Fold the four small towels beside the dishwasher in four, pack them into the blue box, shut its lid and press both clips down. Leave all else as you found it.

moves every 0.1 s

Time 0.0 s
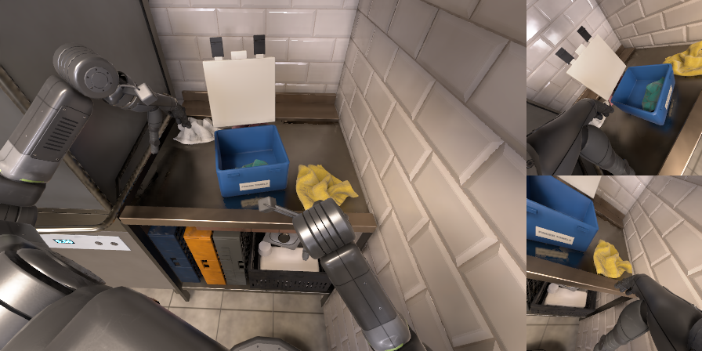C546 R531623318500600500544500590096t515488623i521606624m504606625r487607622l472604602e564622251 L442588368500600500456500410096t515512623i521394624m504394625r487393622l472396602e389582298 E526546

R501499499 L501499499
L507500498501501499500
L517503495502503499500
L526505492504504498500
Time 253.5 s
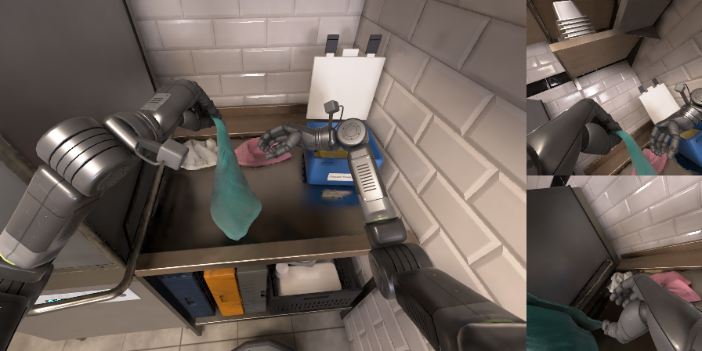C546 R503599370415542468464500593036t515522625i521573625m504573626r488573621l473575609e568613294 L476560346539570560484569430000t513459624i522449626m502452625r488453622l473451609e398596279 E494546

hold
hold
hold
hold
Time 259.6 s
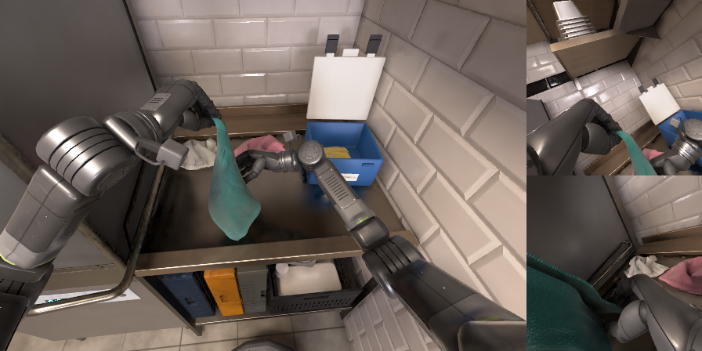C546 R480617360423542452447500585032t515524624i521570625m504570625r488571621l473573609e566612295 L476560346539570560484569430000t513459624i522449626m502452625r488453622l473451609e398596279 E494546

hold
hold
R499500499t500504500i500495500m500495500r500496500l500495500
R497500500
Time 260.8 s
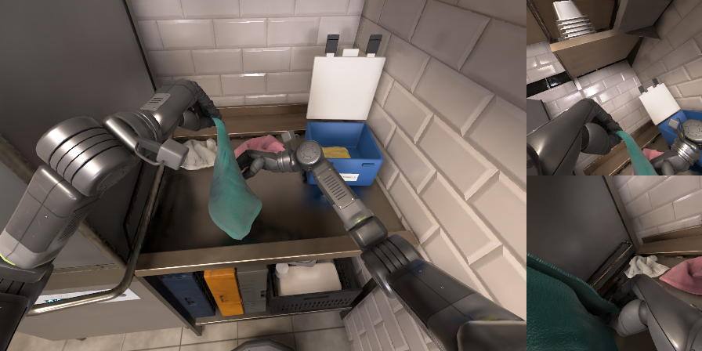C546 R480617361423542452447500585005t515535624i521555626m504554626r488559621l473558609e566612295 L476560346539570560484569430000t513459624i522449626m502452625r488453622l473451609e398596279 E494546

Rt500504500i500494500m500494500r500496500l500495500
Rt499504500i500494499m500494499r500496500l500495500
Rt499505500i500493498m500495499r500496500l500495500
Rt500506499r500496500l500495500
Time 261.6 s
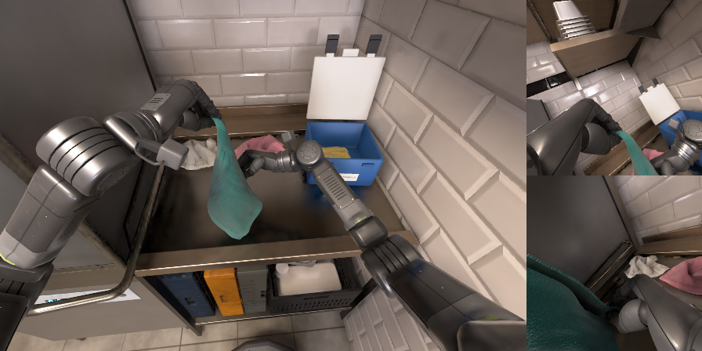C546 R480617361423542452447500585000t515538624i523550626m504548625r488547622l473549609e566612295 L476560346539570560484569430000t513459624i522449626m502452625r488453622l473451609e398596279 E494546

Ri495479490m501489494
hold
hold
hold
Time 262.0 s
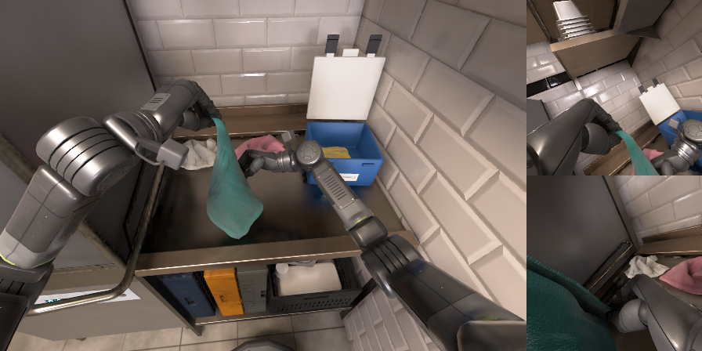C546 R480617361423542452447500585000t515539624i522550626m506548625r488547621l473549609e566612295 L476560346539570560484569430000t513459624i522449626m502452625r488453622l473451609e398596279 E494546

hold
hold
hold
hold
hold
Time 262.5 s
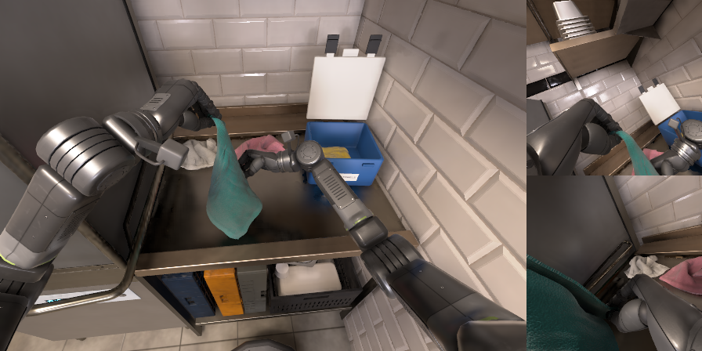C546 R480617361423542452447500585000t515539624i522550626m506548626r488547621l473549609e566612295 L476560346539570560484569430000t513459624i522449626m502452625r488453622l473451609e398596279 E494546

hold
hold
hold
hold
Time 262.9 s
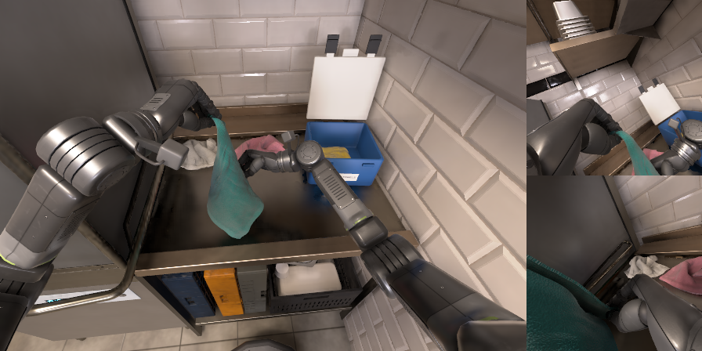C546 R480617361423542452447500585000t515539624i522550626m506548626r488547621l473549609e566612295 L476560346539570560484569430000t513459624i522449626m502452625r488453622l473451609e398596279 E494546

hold
hold
hold
Le505506500
Le517517500
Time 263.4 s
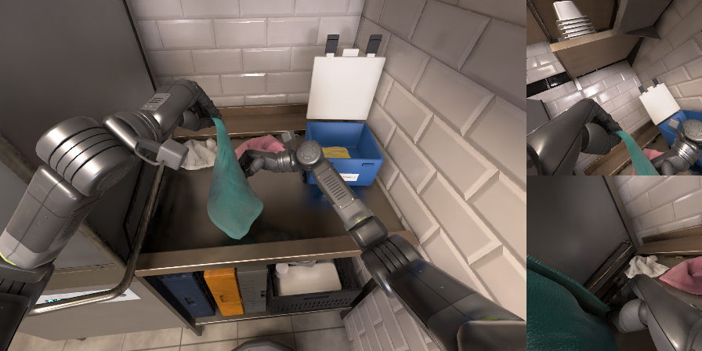C546 R480617361423542452447500585000t515539624i522550626m506548626r488547621l473549609e566612296 L476560346539570560484569430000t513459624i522449626m502452625r488453622l473451609e399597279 E494546

Le528525501
Le534527501
Le537525500
Le539522500
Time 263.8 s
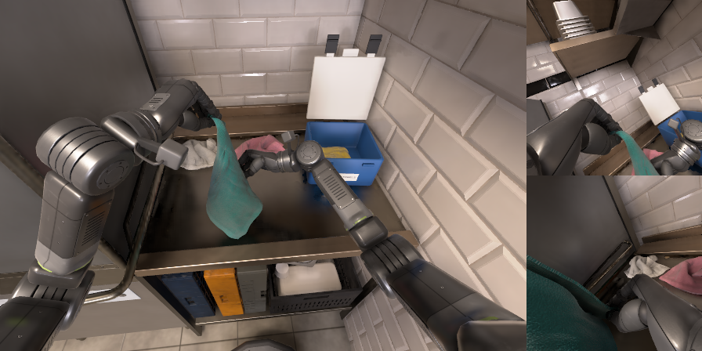C546 R479617361423542452447500585000t515539624i522550626m506548626r488547621l473549609e566612295 L476560346539570560484569430000t513459624i522449626m502452625r488453622l473451609e413608280 E494546

Le541520500
Le543518499
Le533511499
hold
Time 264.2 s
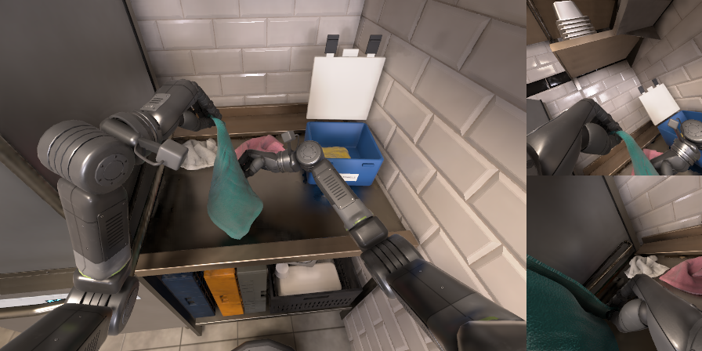C546 R479617361423542452447500585000t515539624i522550626m506548626r488547621l473549609e565612295 L476560346539570560484569430000t513459624i522449626m502452625r488453622l473451609e430615279 E494546

hold
hold
hold
hold
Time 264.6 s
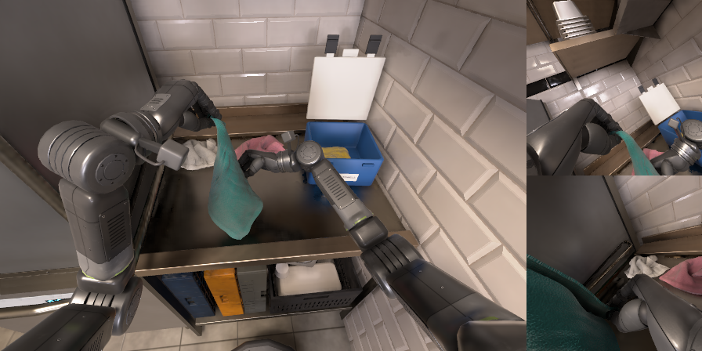C546 R480617361423542452447501585000t515539624i522550626m506548626r488547621l473549609e566612295 L476560346539570560484569430000t513459624i522449626m502452625r488453622l473451609e430615279 E494546

hold
Re490505497
Re481509494
Re478509493
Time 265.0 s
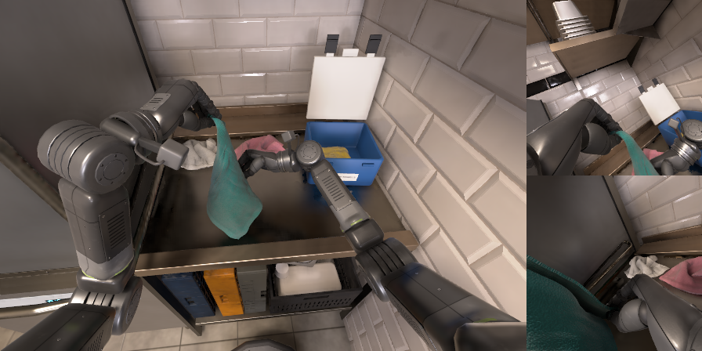C546 R479617361423542452447500585000t515539624i522550626m506548626r488547621l473549609e561614294 L476560346539570560484569430000t513459624i522449626m502452625r488453622l473451609e430615279 E494546

Re478507493
Re480504494
hold
hold
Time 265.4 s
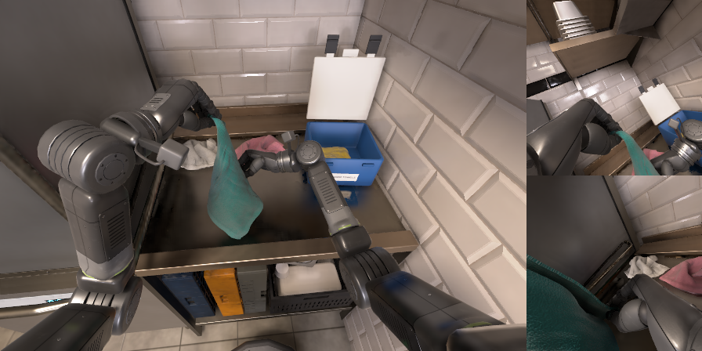C546 R479617361423542452447500585000t515539624i522550626m506548626r488547621l473549609e554616292 L476560346539570560484569430000t513459624i522449626m502452625r488453622l473451609e430615279 E494546

hold
hold
hold
hold
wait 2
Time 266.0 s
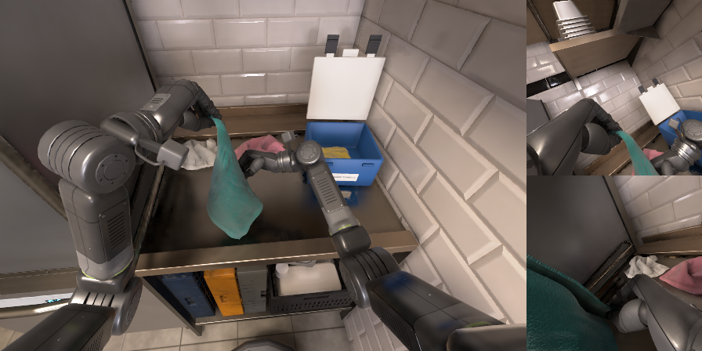C546 R479617361423542452447501585000t515539624i522550626m506548626r488547621l473549609e554616292 L476560346539570560484569430000t513459624i522449626m502452625r488453622l473451609e430615279 E494546

R507497499503502498500e509502498 L500500499500501502500
R514496498506504496500e521503496 L500502499500501504500e488496502
R520495498508506494500e531503495 L500504499499502505500e482493502
R524494497509507493500e534502493 L500505499498502506500e482492502
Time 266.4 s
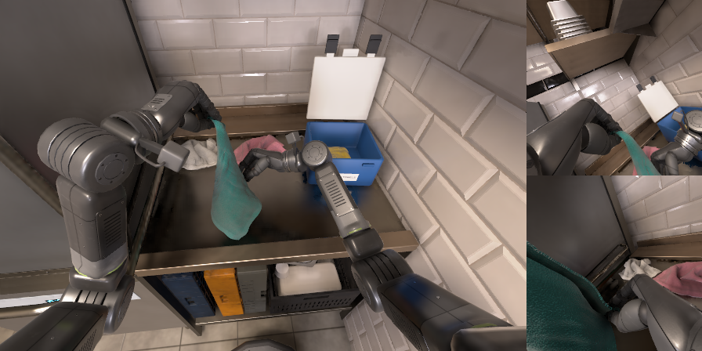C546 R485616361423550460452497588000t515539624i522550626m506548625r488547621l473549609e562617290 L476561346536572559479568430000t513459624i522449626m502452625r488453622l473451609e426613280 E494546

R525492497510507493500e530502491 L500506499498502507500e487493503
R525491497510507493500 L499505499499502507500
R526490497510507492500 L499506500498502507500
R528488496510508492500 L499506500498502507500
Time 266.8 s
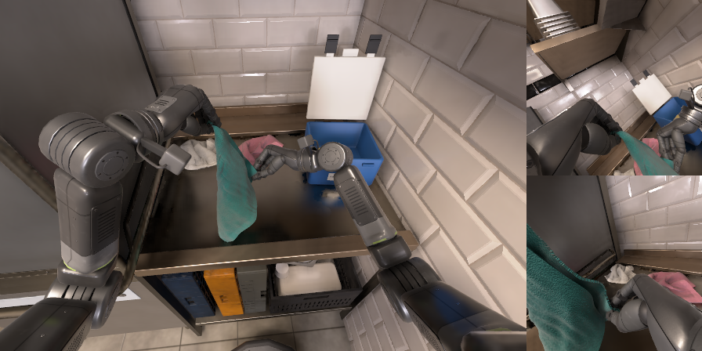C546 R496613361426564477461488591000t515539624i522550626m506548625r488547621l473549609e574618286 L475564346530577556470563428000t512459624i522449626m502452625r488453622l473451609e421610281 E494546

R529486496510508493500 L499505499498502506500
R529485495510507493500 L500505499498502506500
R528483495510507492500 L500506500499502507500
R526481494510507492500 L499506500499502507500
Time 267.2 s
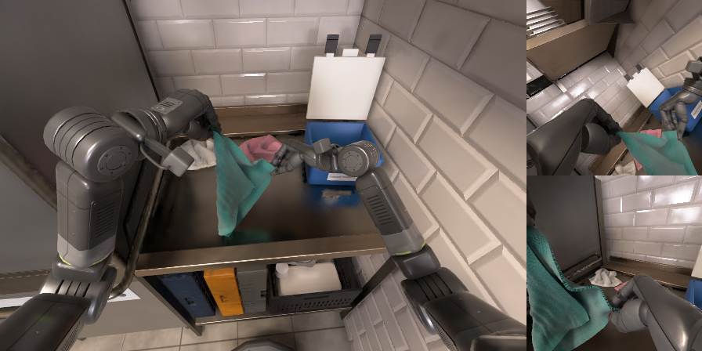C546 R509607360433574496470478593000t515539624i522550626m506548625r488547621l473549609e584617282 L475568347524581553462558428000t512459624i522449626m502452625r488453622l473451609e419608282 E494546

R524478493510507492500 L498506499498502507500
R521477493510508492500 L499506499498502507500
R519474493510508492500 L499506500498502507500
R517474491510507492500 L499505499498502507500
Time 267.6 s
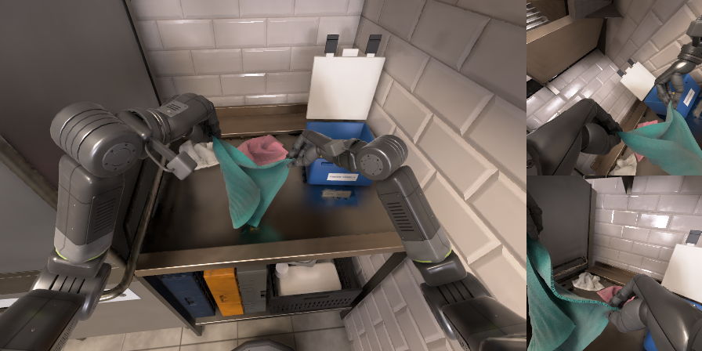C546 R519598358443581515478467592000t515539624i522550626m506548625r488547621l473549609e591615279 L474571347516585550454551427000t512459624i522449626m502452625r488453622l473451609e417606283 E494546

R515474491510507493500 L499505499499502507500
R513476492510507493500 L499506499499502507500
R510477492510507492500 L499506499498502506500
R508478492510508492500 L499505500498502506500
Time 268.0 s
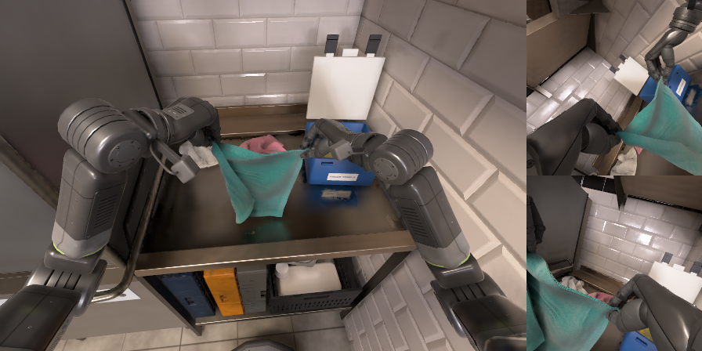C546 R526588356455583533483455588000t515539624i522550626m506548625r488547621l473549609e594613280 L474574347509588547447544428000t512459624i522449626m502452625r488453622l473451609e415604284 E494546

R507478492510508492500 L499505500498502507500
R506480492509507493500 L499506499498502507500
R505484493508505494500 L499505499499502505500
R503489495505503496500 L499502499500501503500
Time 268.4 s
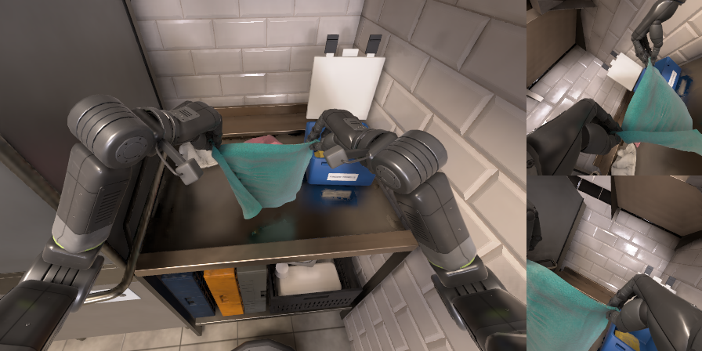C546 R529580353468581549487445583000t515539624i522550626m506548625r488547621l473549609e595611282 L473577347502589545441537428000t512459624i522449626m502452625r488453622l473451609e414602286 E494546

R501494498502502498500
R500497499501501499500
hold
hold
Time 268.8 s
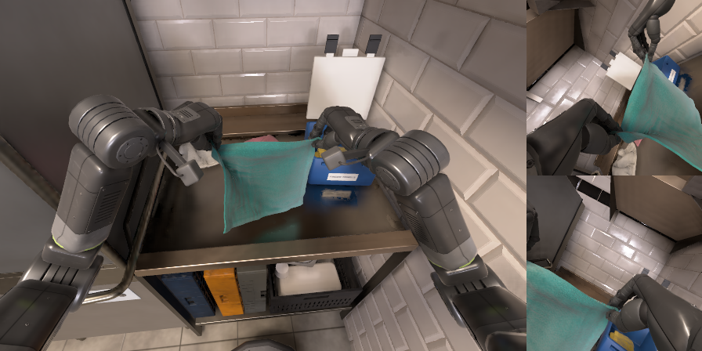C546 R530578353470581551487444582000t515539624i522550626m506548625r488547621l473549609e595611283 L473577347501589545440536429000t512459624i522449626m502452625r488453622l473451609e414602286 E494546

hold
hold
R499500498
R498500498
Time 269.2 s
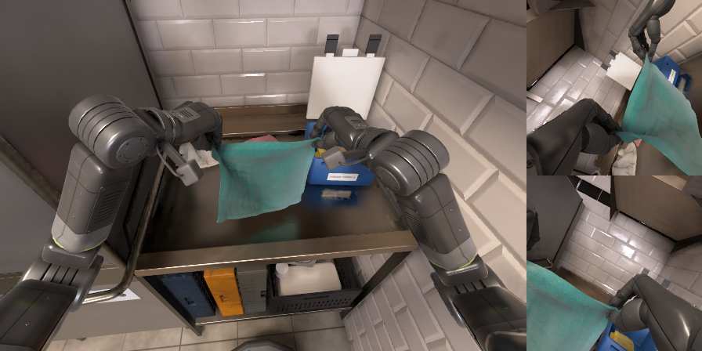C546 R530578353470581551487444582000t515539624i522550626m506548625r488547621l473549609e595611283 L473577347501589545440537429000t512459624i522449626m502452625r488453622l473451609e414602286 E494546

hold
hold
hold
hold
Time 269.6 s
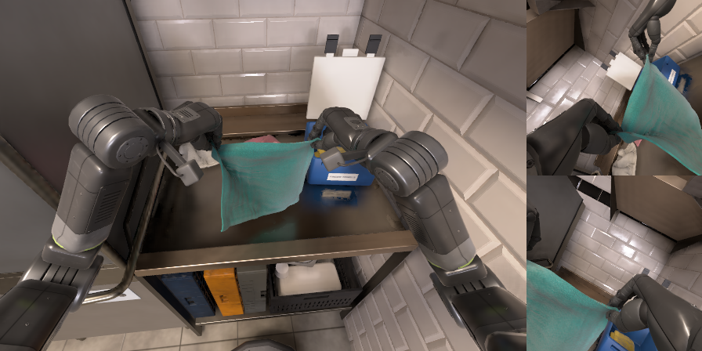C546 R530578353470581551487444582000t515539624i522550626m506548625r488547621l473549609e594611283 L473577347501589545440537429000t512459624i522449626m502452625r488453622l473451609e414602286 E494546

R500499499
hold
hold
hold
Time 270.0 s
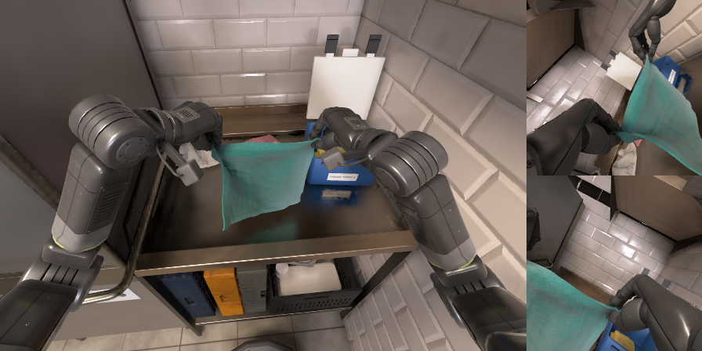C546 R530578353470581551487444582000t515539624i522550626m506548625r488547621l473549609e594611283 L473577347501589545440537429000t512459624i522449626m502452625r488453622l473451609e414602286 E494546

hold
hold
hold
hold
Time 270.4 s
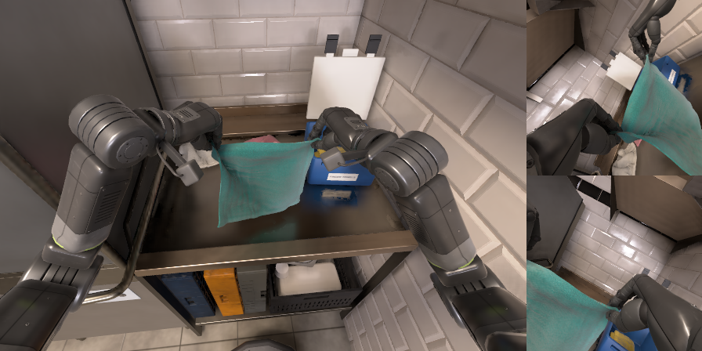C546 R530578353470581551487444582000t515539624i522550626m506548625r488547621l473549609e594611283 L473577347501589545440537429000t512459624i522449626m502452625r488453622l473451609e414602286 E494546

hold
hold
hold
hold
